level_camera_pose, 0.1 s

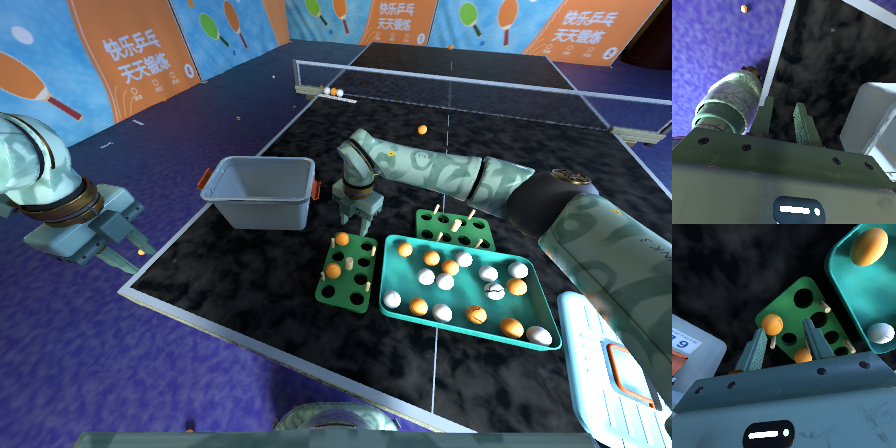R 48 449 373, 0 100 0, 77 0 -64, 51. L -348 340 208, 0 100 0, 22 0 97, 30. Base. Head 0 50. Camera 1299, 0 77 64, 100 0 0
R512612343500600500577500436051 L413585302500600500522500597030 B500500500 E500500

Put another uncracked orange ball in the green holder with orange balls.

R525613340500600500581500441051
